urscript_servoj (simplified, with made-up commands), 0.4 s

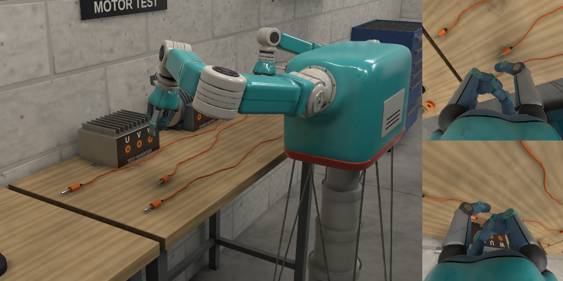R joints 61 56 -41 113 91 -100 -18, 419 -211 120, 0 18 -98, 11 98 18, 30, tips 0 -14 121, -12 0 96, 0 30 123, 17 0 76. L joints 12 100 2 125 -86 83 -32, 369 440 166, 27 5 -96, 31 -95 4, 31, tips 0 14 121, -12 0 97, 0 -30 123, 17 0 76. Torso joints 424. Base. Camera -494 1421 600, 54 -77 -34, -82 -58 1
right: servoj([1.0702, 0.9813, -0.7166, 1.9797, 1.5800, -1.7383, -0.3137])
right: rq_move(194)
right: set_thumb([0.000, -0.014, 0.121])
right: set_index([-0.012, 0.000, 0.096])
right: set_middle([0.000, 0.030, 0.123])
right: set_ring([0.017, 0.000, 0.076])
left: servoj([0.2147, 1.7487, 0.0385, 2.1849, -1.5083, 1.4566, -0.5671])
left: rq_move(193)
left: set_thumb([0.000, 0.014, 0.121])
left: set_index([-0.012, 0.000, 0.097])
left: set_middle([0.000, -0.030, 0.123])
left: set_ring([0.017, 0.000, 0.076])
set_torso([0.424])
set_base([0.000, 0.000, 0.0000])

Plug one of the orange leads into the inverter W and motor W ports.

right: servoj([1.1813, 1.0006, -0.8899, 1.8713, 1.5604, -1.7480, -0.6656])
right: rq_move(195)
right: set_thumb([0.000, -0.013, 0.121])
right: set_index([-0.019, 0.000, 0.084])
right: set_ring([0.017, 0.000, 0.079])
left: servoj([0.5392, 1.6235, -0.2728, 2.2042, -1.6241, 1.6485, -0.2583])
left: rq_move(194)
left: set_thumb([0.000, 0.014, 0.122])
left: set_index([-0.018, 0.000, 0.084])
left: set_ring([0.017, 0.000, 0.080])
set_torso([0.423])
set_base([0.000, 0.000, 0.0002])
